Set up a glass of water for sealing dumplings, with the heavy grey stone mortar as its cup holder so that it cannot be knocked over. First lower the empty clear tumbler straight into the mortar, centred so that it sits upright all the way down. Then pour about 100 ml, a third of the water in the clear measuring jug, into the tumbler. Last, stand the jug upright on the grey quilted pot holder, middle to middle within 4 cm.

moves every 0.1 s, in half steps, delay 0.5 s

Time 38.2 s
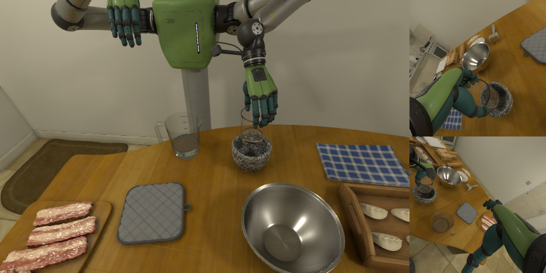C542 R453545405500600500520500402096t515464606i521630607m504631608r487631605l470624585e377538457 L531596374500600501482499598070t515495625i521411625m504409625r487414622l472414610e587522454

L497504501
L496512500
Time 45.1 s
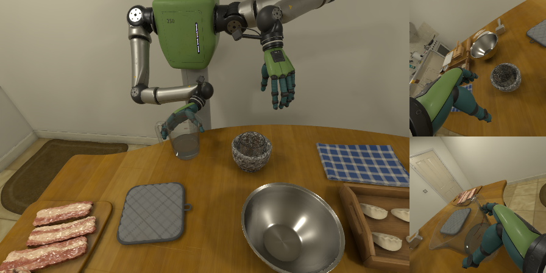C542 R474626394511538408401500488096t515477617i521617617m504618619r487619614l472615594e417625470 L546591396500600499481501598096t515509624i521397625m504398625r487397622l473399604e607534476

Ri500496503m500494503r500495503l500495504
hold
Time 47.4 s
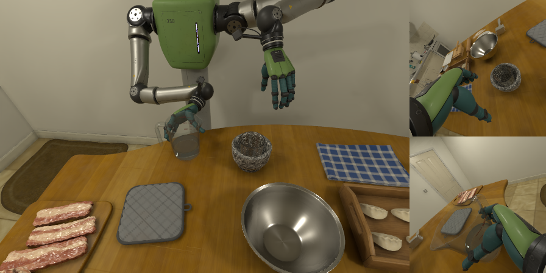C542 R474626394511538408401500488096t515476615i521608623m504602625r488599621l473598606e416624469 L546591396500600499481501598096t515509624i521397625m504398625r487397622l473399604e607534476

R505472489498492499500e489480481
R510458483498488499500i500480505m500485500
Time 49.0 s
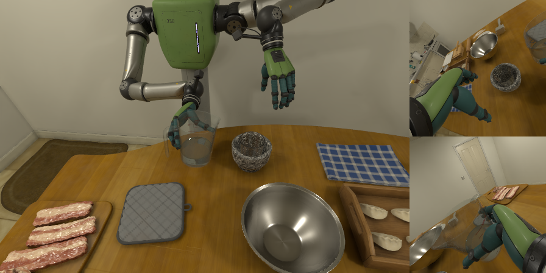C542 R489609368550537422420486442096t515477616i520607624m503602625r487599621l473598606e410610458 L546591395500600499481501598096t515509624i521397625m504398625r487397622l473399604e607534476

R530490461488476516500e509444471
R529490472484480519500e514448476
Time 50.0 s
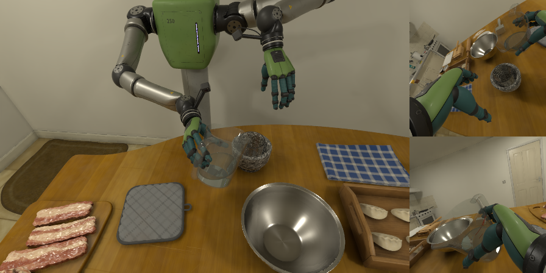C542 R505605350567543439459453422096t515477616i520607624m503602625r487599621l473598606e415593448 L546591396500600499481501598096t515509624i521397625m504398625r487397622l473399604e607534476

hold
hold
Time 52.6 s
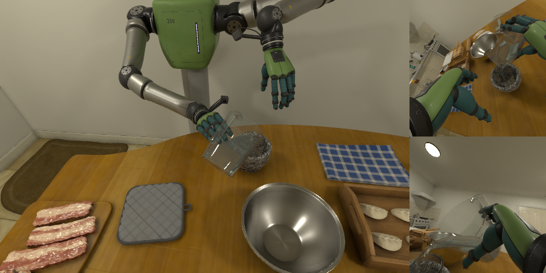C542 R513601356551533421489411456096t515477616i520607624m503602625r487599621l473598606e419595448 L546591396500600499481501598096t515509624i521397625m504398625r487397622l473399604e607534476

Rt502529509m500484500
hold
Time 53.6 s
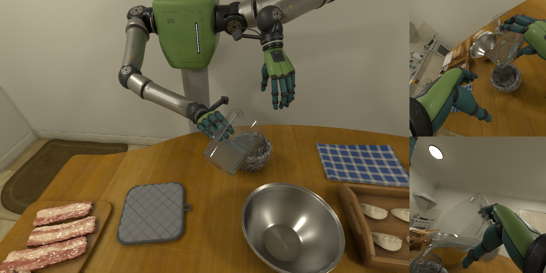C542 R514601356550532420491410458096t516477616i521606624m504603625r488599621l473598606e419594448 L546591396500600499481501598096t515509624i521397625m504398625r487397622l473399604e607534476

hold
hold
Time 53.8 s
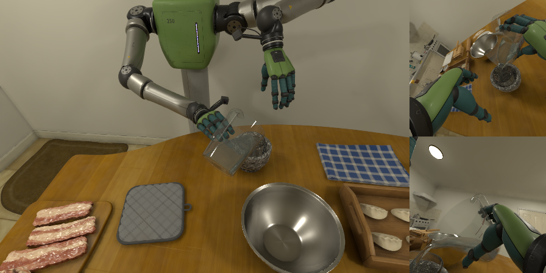C542 R514601356551532420491410458096t516477616i521606624m504603625r488599621l473598606e419594448 L546591396500600499481501598096t515509624i521397625m504398625r487397622l473399604e607534476

hold
hold
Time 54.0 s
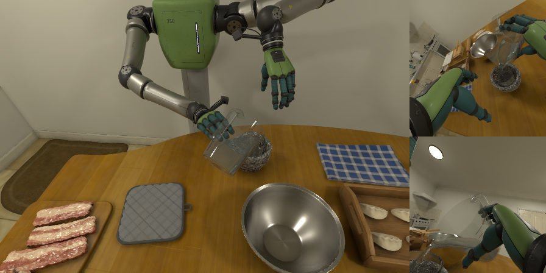C542 R514601356551532420491410458096t516477616i521606624m504603625r488599621l473598606e419594448 L546591396500600499481501598096t515509624i521397625m504398625r487397622l473399604e607534476

hold
hold
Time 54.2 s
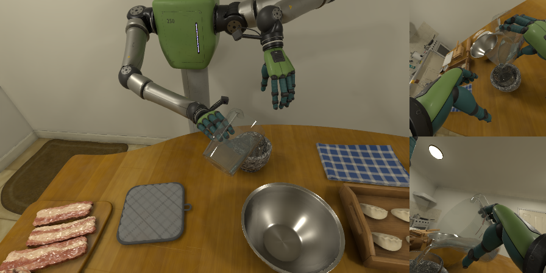C542 R514601356551532420491410458096t516477616i521606624m504603625r488599621l473598606e419594448 L546591396500600499481501598096t515509624i521397625m504398625r487397622l473399604e607534476

hold
hold
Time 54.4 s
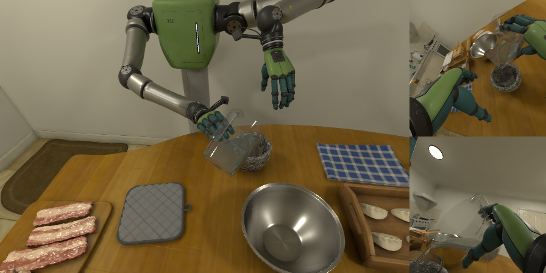C542 R514601356551532420491410458096t516477616i521606624m504603625r488599621l473598606e419594448 L546591396500600499481501598096t515509624i521397625m504398625r487397622l473399604e607534476

hold
Rt499529509
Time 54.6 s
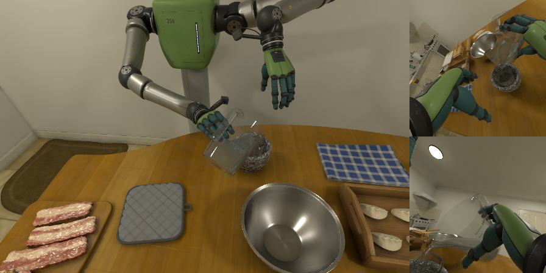C542 R514601356551532420491410458096t516477616i521606624m504603625r488599621l473598606e419594448 L546591396500600499481501598096t515509624i521397625m504398625r487397622l473399604e607534476

hold
hold
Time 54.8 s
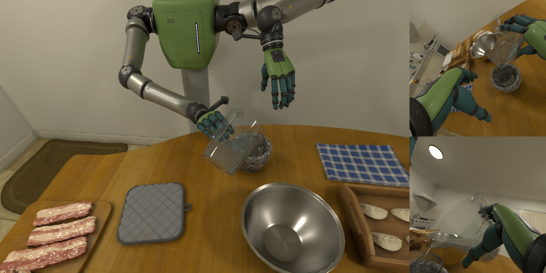C542 R514600356551532420491410458096t516478616i521606624m504603625r488599621l473598606e419594448 L546591396500600499481501598096t515509624i521397625m504398625r487397622l473399604e607534476

hold
hold
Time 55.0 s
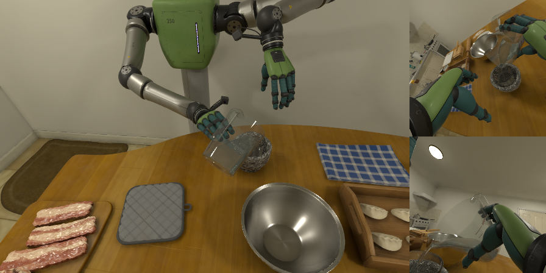C542 R514601356551532420491410458096t516477616i521606624m504603625r488599621l473598606e419594448 L546591396500600499481501598096t515509624i521397625m504398625r487397622l473399604e607534476

hold
hold
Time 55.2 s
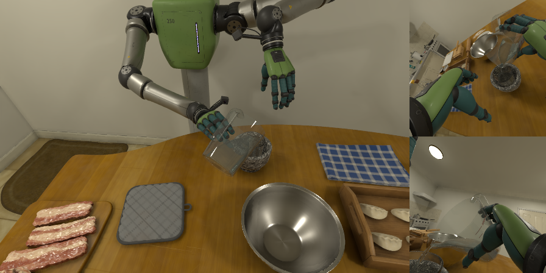C542 R514601356551532420491410458096t515478616i521606624m504603625r488599621l473598606e419594448 L546591396500600499481501598096t515509624i521397625m504398625r487397622l473399604e607534476

R498500499504500495500
R496504498511500492500
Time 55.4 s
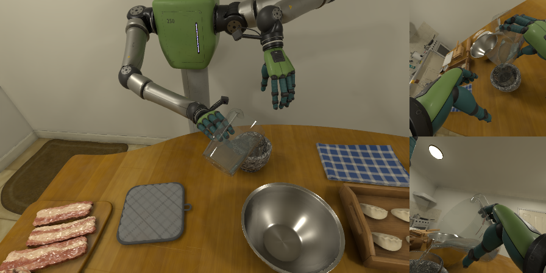C542 R514601356550532420491410458096t515478616i521606624m504603625r488599621l473598606e419594448 L546591396500600499481501598096t515509624i521397625m504398625r487397622l473399604e607534476

R494508495516500485500
R493512492521500479500
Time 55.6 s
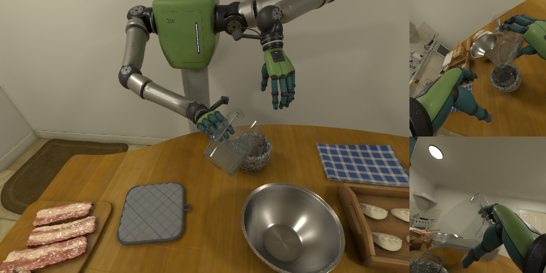C542 R514600356550532420491410458096t515478616i521606624m504603625r488599621l473598606e419594448 L546591396500600499481501598096t515509624i521397625m504398625r487397622l473399604e607534476

R491512491525500476500
R489510490526500477500e497502501
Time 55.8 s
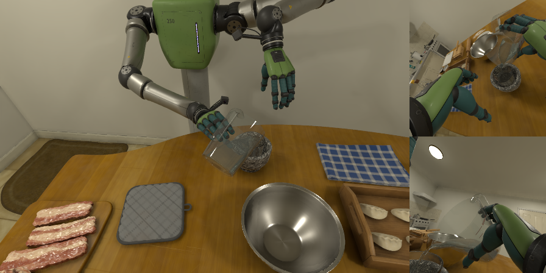C542 R514601356551533420490410457096t515478616i521606624m504603625r488599621l473598606e419594448 L546591396500600499481501598096t515509624i521397625m504398625r487397622l473399604e607534476

R488506488526500477500e496498500
R487504485524500478500e496498500
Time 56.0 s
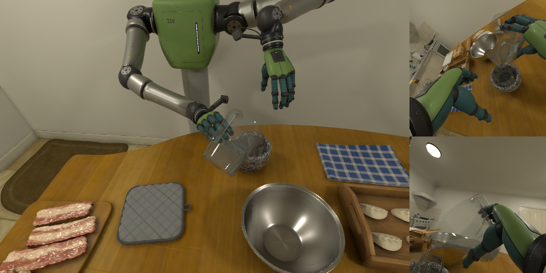C542 R513601356552534422487413453096t515478616i521606624m504603625r488599621l473598606e419595449 L546591396500600499481501598096t515509624i521397625m504398625r487397622l473399604e607534476

R484504483525500476500t501528508i499483504m499483500r501492501e494498499
R482500482526500477500e493494497
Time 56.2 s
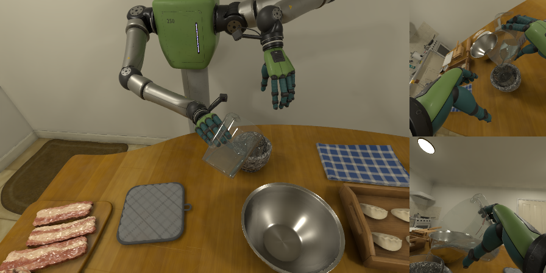C542 R513603355555537425480419445096t515478616i521606624m504603625r488599621l473598606e419597449 L546591396500600499481501598096t515509624i521397625m504398625r487397622l473399604e607534476

R480498482526502477500e490482493
R479496479524502478500e487472489
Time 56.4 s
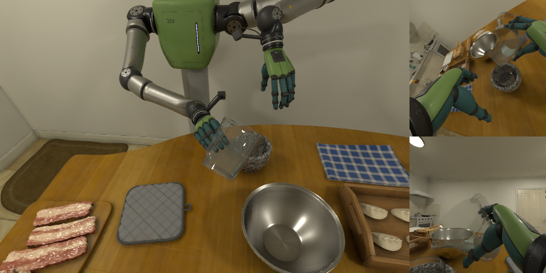C542 R511604354558539429473427438096t515478616i521606624m504603625r488599621l473598606e419597449 L546591396500600499481501598096t515509624i521397625m504398625r487397622l473399604e607534476

R467498475524502478500e484476492
R455500474525504476500t500531511i501484504m500484500r501493501e478484496
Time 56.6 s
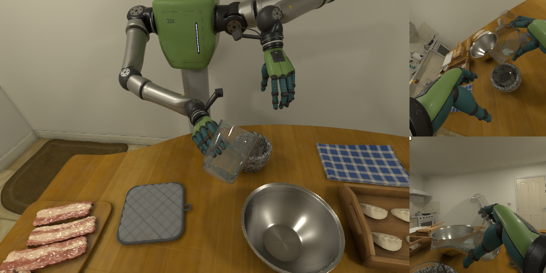C542 R510605352562540433467435431096t515478616i521606624m504603625r488599621l473598606e418597449 L546591396500600499481501598096t515509624i521397625m504398625r487397622l473399604e607534476

R436504472522508477500
R419506470518514480500
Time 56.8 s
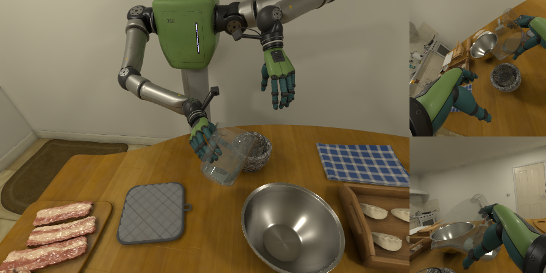C542 R508605350566542437462446425096t515476614i520607623m503603625r487599621l473598606e417595449 L546591396500600499481501598096t515509624i521397625m504398625r487397622l473399604e607534476

R409508472515516483500t501533512i501484505
R404508474512516484500
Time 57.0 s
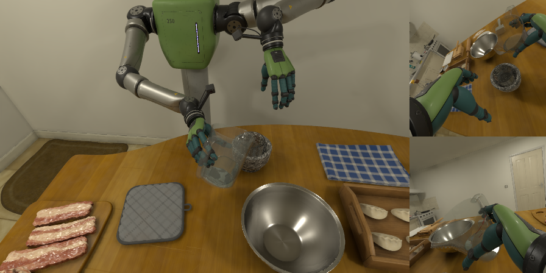C542 R506605348569542440457457421096t515475614i520607623m503603625r487599621l473598606e416592448 L546591396500600499481501598096t515509624i521397625m504398625r487397622l473399604e607534476

R403510476511516486500
R407510476511516486500t504532510i500481505e462498506
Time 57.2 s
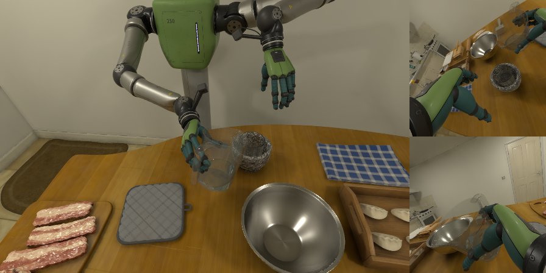C542 R501605345571541443452469418096t515475613i520607623m503603625r487600621l473598606e412592448 L546591396500600499481501598096t515509624i521397625m504398625r487397622l473399604e607534476

R414512476511516487500
R418516476510514489500
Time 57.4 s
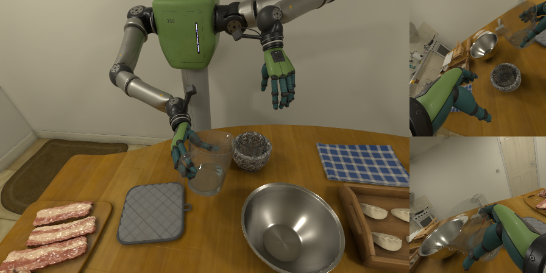C542 R491606341571540442446478419096t514475614i520607623m503603625r487600621l473598606e408593449 L546591396500600499481501598096t515509624i521397625m504398625r487397622l473399604e607534476

R437528483508510493500t505535512i499482505m500486500r501494501
R451536487504508495500
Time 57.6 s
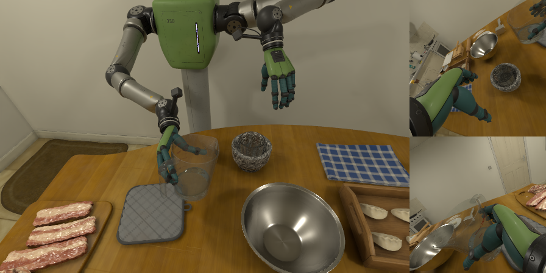C542 R481607338570538439440485422096t513476615i521609623m503603625r487600621l473598606e403594450 L546591396500600499481501598096t515509624i521397625m504398625r487397622l473399604e607534476

R469536492502504496500t505537513m500487500r501495501
R480532495501502498500e500508504
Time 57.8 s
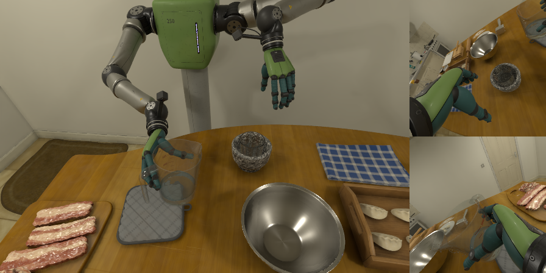C542 R471609335568537437435492425096t513474613i521608623m503602625r487599621l473598606e399593450 L546591396500600499481501598096t515509624i521397625m504398625r487397622l473399604e607534476

R488522497
R492514498t505539513m501487500r501496500
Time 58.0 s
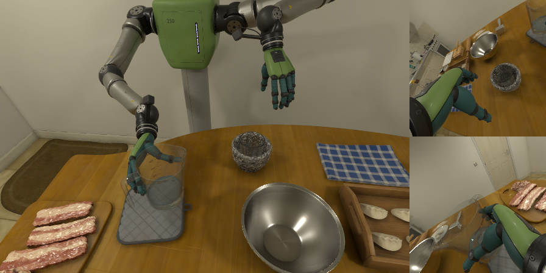C542 R462611333566537435431497428096t514473612i521609623m503602625r487599622l473598606e398594451 L546591396500600499481501598096t515509624i521397625m504398625r487397622l473399604e607534476

hold
hold
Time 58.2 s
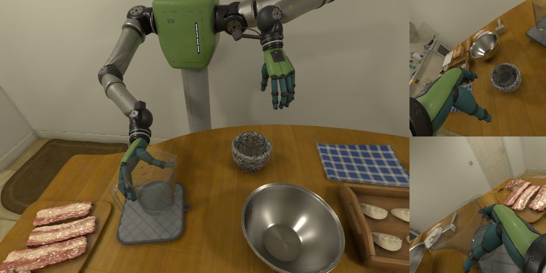C542 R458615332565537434429499429096t514473612i521609623m503602625r487599622l473598606e397596452 L546591396500600499481501598096t515509624i521397625m504398625r487397622l473399604e607534476

hold
R500500500t504539513r501494501
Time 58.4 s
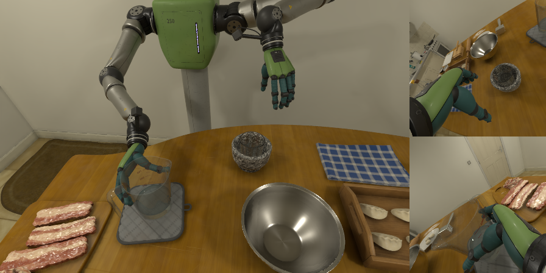C542 R456619331565537434429500430096t514473612i521609623m503602625r487599622l473598606e398596452 L546591396500600499481501598096t515509624i521397625m504398625r487397622l473399604e607534476

R500504500
R499508502
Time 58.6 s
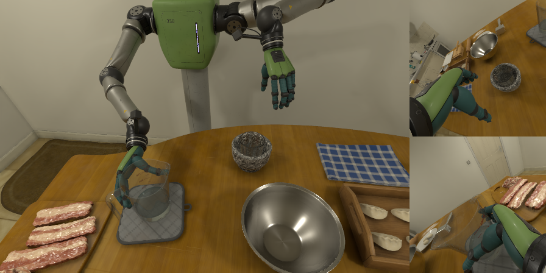C542 R455620331565537434429500430096t515473612i521609623m503602625r487599621l473598606e398597453 L546591396500600499481501598096t515509624i521397625m504398625r487397622l473399604e607534476

R499510502t503540513
R500508500
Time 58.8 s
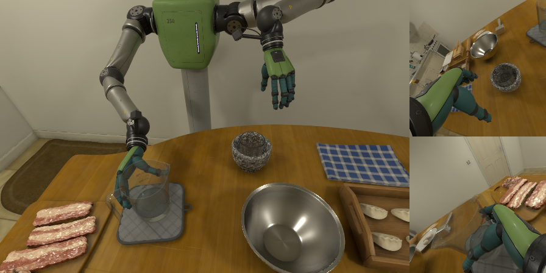C542 R455620331565537434429500430096t515473612i521610623m503603625r487599621l473598606e398597453 L546591396500600499481501598096t515509624i521397625m504398625r487397622l473399604e607534476

R500504500t500540512i499480506m501485500
R500502500t498539511
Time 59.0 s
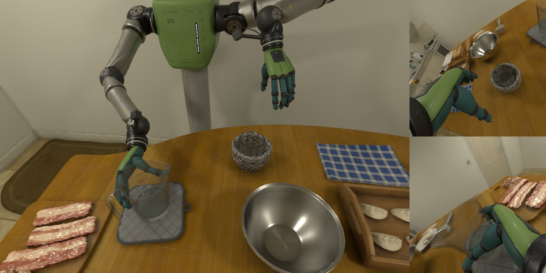C542 R455620331565537434429500430096t516473612i521610622m503603625r487599621l473598606e398597453 L546591396500600499481501598096t515509624i521397625m504398625r487397622l473399604e607534476

R500504500
R500506500t496538510i500479506m501484500
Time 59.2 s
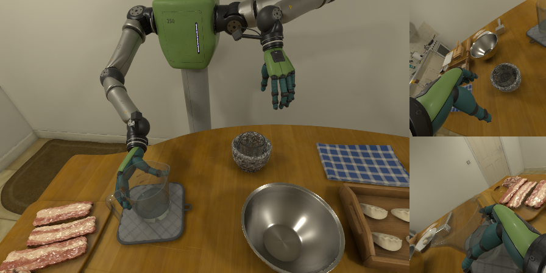C542 R455621331565537434429500430096t517474613i521611622m503603625r487599621l473598606e398598453 L546591396500600499481501598096t515509624i521397625m504398625r487397622l473399604e607534476

R500498500t495538510
hold
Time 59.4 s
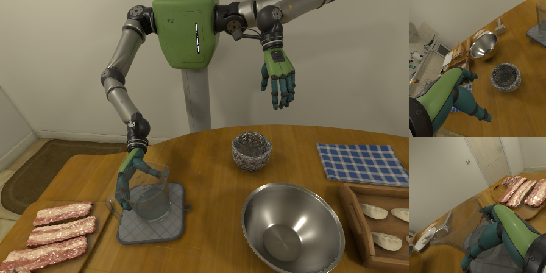C542 R455622331565537434429500430096t519475614i520611622m503603625r487599621l473598606e398598453 L546591396500600499481501598096t515509624i521397625m504398625r487397622l473399604e607534476

Rt494538510
hold
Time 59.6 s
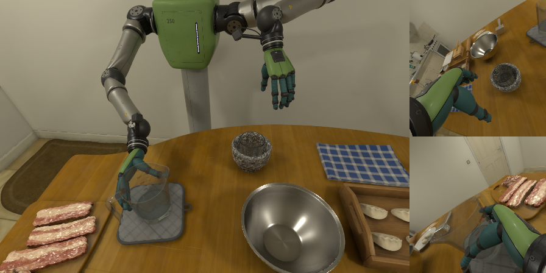C542 R455622331565537434429500430096t519476615i520612622m503604625r487599621l473598606e399598453 L546591396500600499481501598096t515509624i521397625m504398625r487397622l473399604e607534476

hold
hold
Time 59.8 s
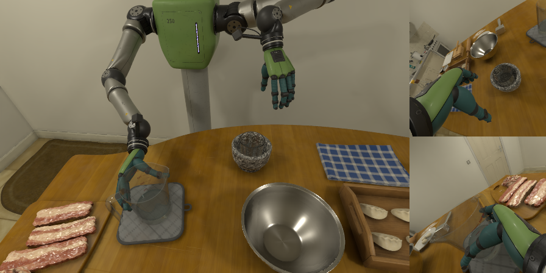C542 R455622331565537434429499430096t519476615i520612621m503604625r487599621l473598606e399599453 L546591396500600499481501598096t515509624i521397625m504398625r487397622l473399604e607534476

R498502499t497536511i501481506m502486500r502495501
Rt499516509i500492503m501494500r501498500
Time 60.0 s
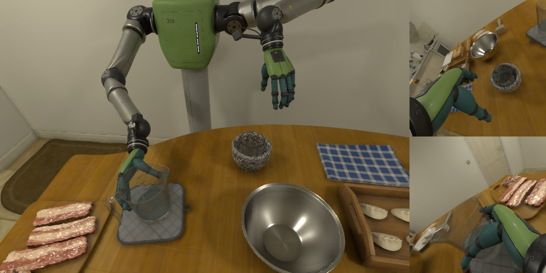C542 R455622331565537434429500430096t518476615i520612621m503604625r487600621l473598606e399599453 L546591396500600499481501598096t515509624i521397625m504398625r487397622l473399604e607534476

R500500500t501499498i500501499m500501500r500501500
Rt503495495i499504498r499502500
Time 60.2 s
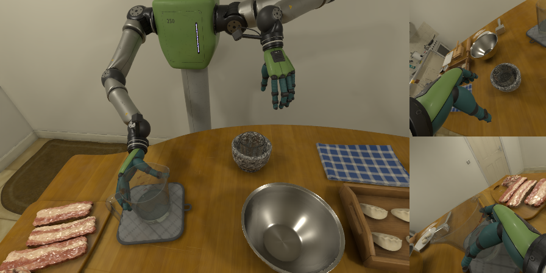C542 R455622331565537434429500430096t517476615i520612621m503604625r487600621l473598606e399599453 L546591396500600499481501598096t515509624i521397625m504398625r487397622l473399604e607534476

hold
Rt501499499
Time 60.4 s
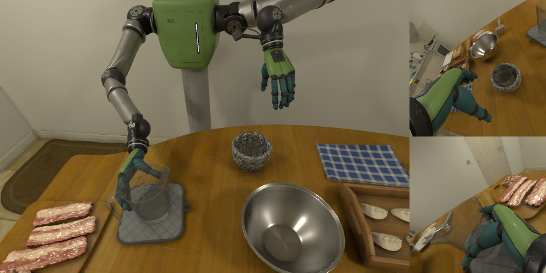C542 R455622331565537434429500430096t517476615i520612621m503604625r487600621l473598606e399599453 L546591396500600499481501598096t515509624i521397625m504398625r487397622l473399604e607534476

Ri500505498m500502500r500502500l500502499
Rt500496499i501507496m500504500r500504500l500503498
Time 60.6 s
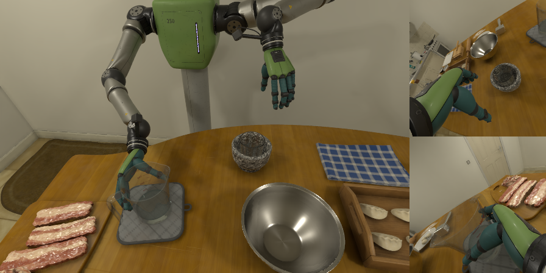C542 R455622331565537434429499430096t514481620i521608623m504601625r488598621l473598606e399599453 L546591396500600499481501598096t515509624i521397625m504398625r487397622l473399604e607534476

Rt501499500
Rt500497499i501507496m500506497r500506499l499506497
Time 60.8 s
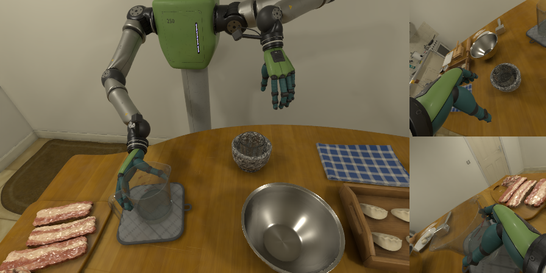C542 R455622331565537434429500430096t517477616i520609623m504604625r487600621l473598606e399599453 L546591396500600499481501598096t515509624i521397625m504398625r487397622l473399604e607534476

Rt498498499i500505496m500510494r500510496l499509495
Ri500505496r500510495l500508495
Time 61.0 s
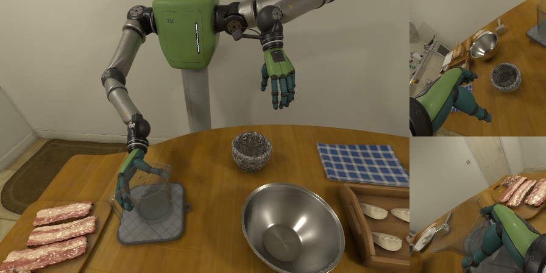C542 R455622331565537434429500430096t517477616i520609623m503604625r487600622l473598606e399599453 L546591396500600499481501598096t515509624i521397625m504398625r487397622l473399604e607534476

Ri500504496r500509495l500509493
Rt499501500r500506497l500507495
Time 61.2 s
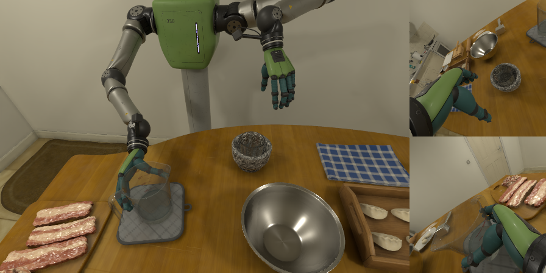C542 R455622331565537434429500430096t517475615i520613621m503607625r487603622l473598605e399599453 L546591396500600499481501598096t515509624i521397625m504398625r487397622l473399604e607534476

Rt500502501
Rt500503502i500501499
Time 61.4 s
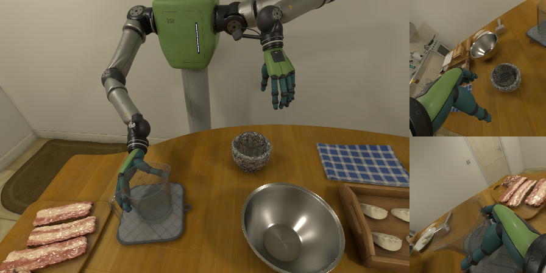C542 R455622331565537434429500430096t517474615i521614621m503610623r487606621l473601604e399598453 L546591396500600499481501598096t515509624i521397625m504398625r487397622l473399604e607534476

Rt501503502l499504497
Rt500502501
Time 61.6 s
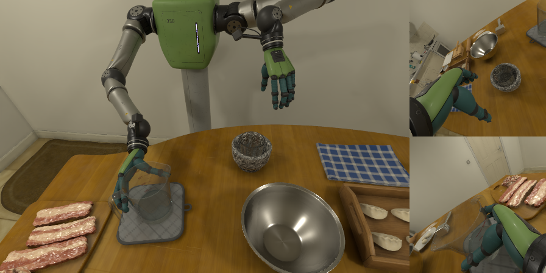C542 R455622331565537434429500430096t515472615i521614620m503617619r487614617l473605602e399598453 L546591396500600499481501598096t515509624i521397625m504398625r487397622l473399604e607534476

hold
R498500504m501500500
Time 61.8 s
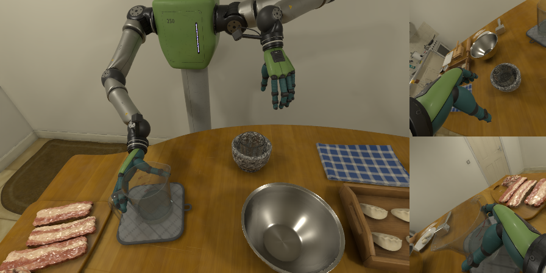C542 R455622331565537434429500430096t515473615i521617617m503617619r487617615l473610598e399598453 L546591396500600499481501598096t515509624i521397625m504398625r487397622l473399604e607534476

R494500508
R489500514
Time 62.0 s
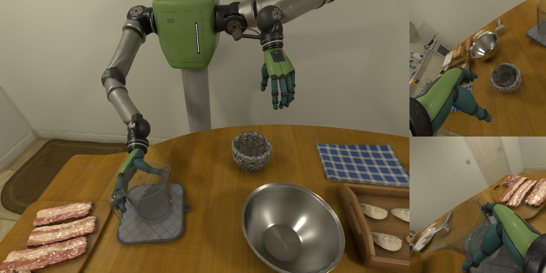C542 R455622331565537434429500430096t515475616i521618617m503617619r487618615l472612597e399598453 L546591396500600499481501598096t515509624i521397625m504398625r487397622l473399604e607534476

R484500524
R478498532
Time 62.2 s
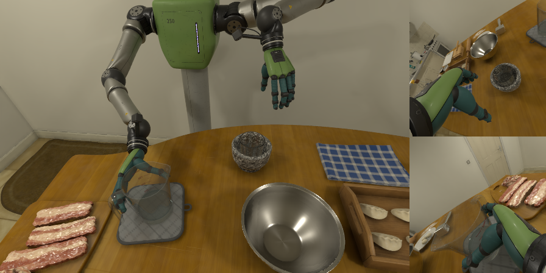C542 R455622331565537434429500430096t516477617i521618617m503617619r487618615l472614595e399598453 L546591396500600499481501598096t515509624i521397625m504398625r487397622l473399604e607534476

R472498540
R464496547501494498500
